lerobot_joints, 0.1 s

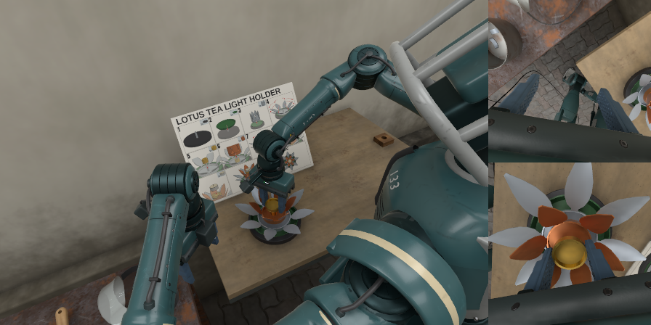R joints 110 -2 -114 88 -68 67 158, 405 77 942, 0 0 -100, 97 23 0, 44. L joints 94 79 -73 122 102 -107 68, 341 343 1053, -1 1 -100, 39 -92 -2, 84. Torso joints 386. Base. Camera -4 452 1571, 62 -45 -64, -66 -75 -11
{"right_j1.pos": 109.7, "right_j2.pos": -2.3, "right_j3.pos": -114.0, "right_j4.pos": 87.7, "right_j5.pos": -67.6, "right_j6.pos": 67.4, "right_j7.pos": 158.0, "right_grip.pos": 40, "left_j1.pos": 93.8, "left_j2.pos": 79.1, "left_j3.pos": -73.5, "left_j4.pos": 122.5, "left_j5.pos": 101.7, "left_j6.pos": -107.5, "left_j7.pos": 67.8, "left_grip.pos": 76, "t1.pos": 385.5, "forward.pos": 0.0, "left.pos": 0.0, "turn_left.pos": 0.0}

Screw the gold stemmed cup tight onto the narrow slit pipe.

{"right_j1.pos": 109.0, "right_j2.pos": -2.0, "right_j3.pos": -113.3, "right_j4.pos": 87.6, "right_j5.pos": -68.3, "right_j6.pos": 68.1, "right_j7.pos": 151.2, "right_grip.pos": 54, "left_j1.pos": 93.8, "left_j2.pos": 79.1, "left_j3.pos": -73.5, "left_j4.pos": 122.5, "left_j5.pos": 101.7, "left_j6.pos": -107.5, "left_j7.pos": 67.8, "left_grip.pos": 76, "t1.pos": 385.6, "forward.pos": -0.1, "left.pos": -0.1, "turn_left.pos": 0.0}
